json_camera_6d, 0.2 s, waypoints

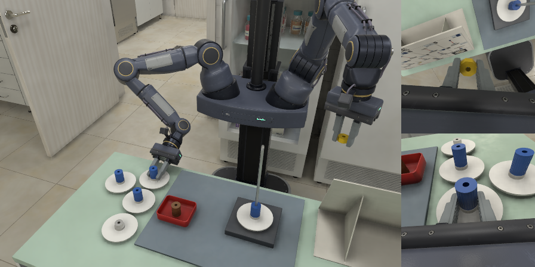R -171 154 1194, -40 78 -47, -90 -23 38, 29. L 354 13 801, 2 83 56, -72 -38 58, 25. Base. Camera 824, -2 -83 -56
{"right": {"position": [-0.171, 0.154, 1.194], "rotation": [-0.184, -0.577, -0.796, -0.896, -0.235, 0.377], "gripper": 0.029}, "left": {"position": [0.354, 0.013, 0.801], "rotation": [-0.691, 0.418, -0.590, -0.723, -0.378, 0.579], "gripper": 0.025}, "base": [0.000, 0.000, 0.000]}

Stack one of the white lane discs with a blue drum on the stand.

{"right": {"position": [-0.171, 0.154, 1.194], "rotation": [-0.183, -0.577, -0.796, -0.896, -0.235, 0.377], "gripper": 0.000}, "left": {"position": [0.354, 0.013, 0.800], "rotation": [-0.691, 0.418, -0.590, -0.723, -0.378, 0.579], "gripper": 0.000}, "base": [0.000, 0.000, 0.000]}
